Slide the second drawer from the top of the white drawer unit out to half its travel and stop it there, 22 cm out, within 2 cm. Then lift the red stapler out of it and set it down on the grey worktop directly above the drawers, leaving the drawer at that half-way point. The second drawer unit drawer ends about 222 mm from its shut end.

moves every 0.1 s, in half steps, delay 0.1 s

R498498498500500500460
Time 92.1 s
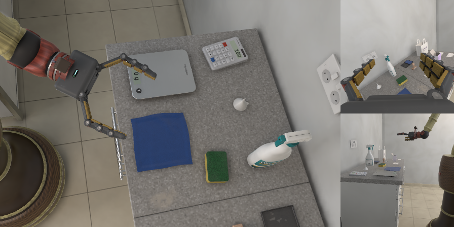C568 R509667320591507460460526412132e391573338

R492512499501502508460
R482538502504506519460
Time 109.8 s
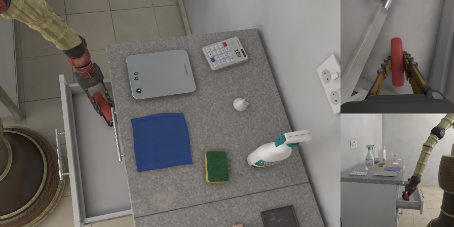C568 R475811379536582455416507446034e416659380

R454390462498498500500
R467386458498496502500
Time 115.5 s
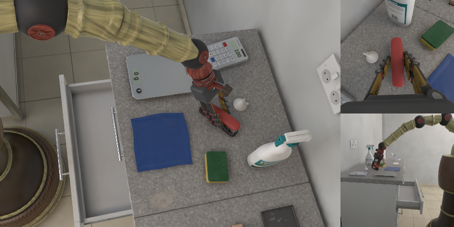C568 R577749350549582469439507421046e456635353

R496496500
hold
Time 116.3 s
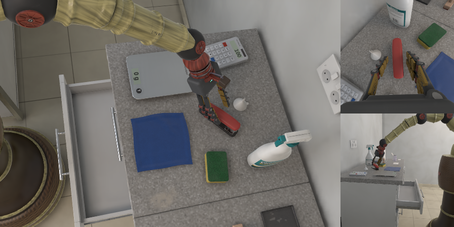C568 R572739353549581470439507421058e453626354

R455408523
R461426520
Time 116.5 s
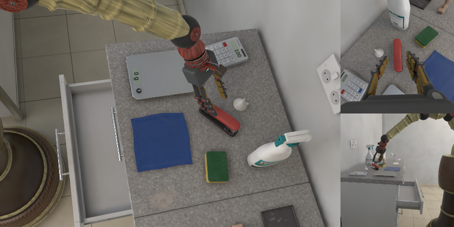C568 R568730356550581470439508421058e448617354

R472440515
R483466506
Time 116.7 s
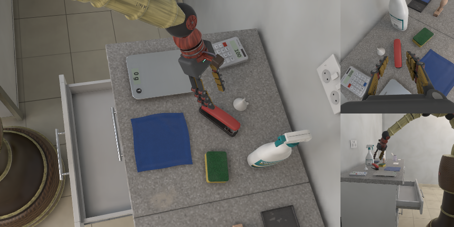C568 R564723358550581470439507421058e444611355

R494482501
R496496498
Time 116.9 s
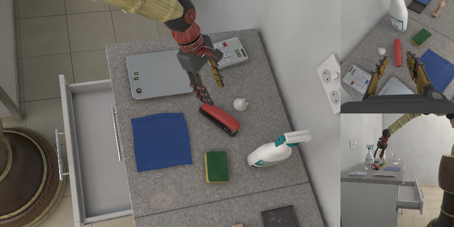C568 R563720359549582469439507421058e442607356

hold
hold
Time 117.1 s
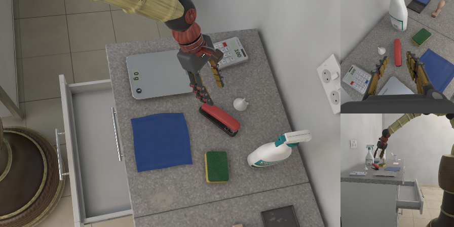C568 R563720359549582469439507421058e442607356

hold
hold
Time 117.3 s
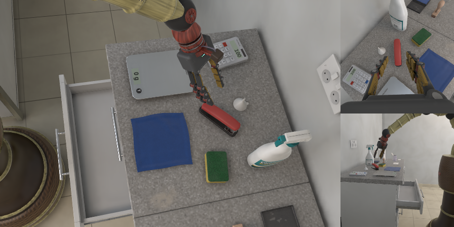C568 R563720359549582469439507421058e442607356

R496496498
hold
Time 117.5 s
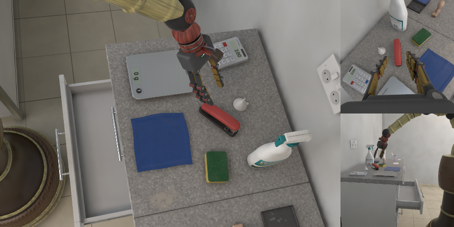C568 R563720359549582469439507421058e442607356

hold
hold
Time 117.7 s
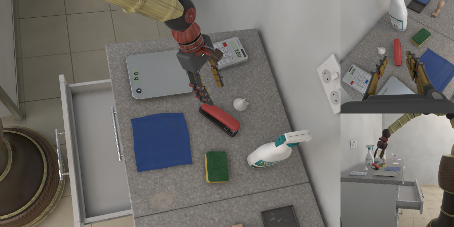C568 R563720359549582469439507421058e442607356

hold
hold
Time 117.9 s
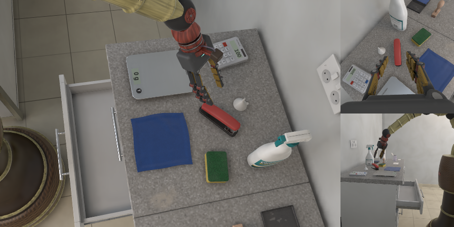C568 R563720359549582469439507421058e442607356

hold
hold
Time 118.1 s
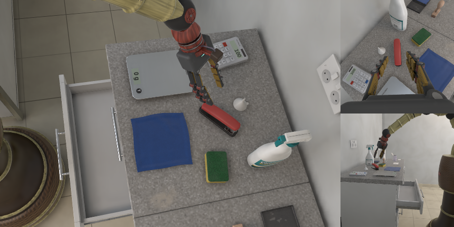C568 R563720359549582469439507421058e442607356

done
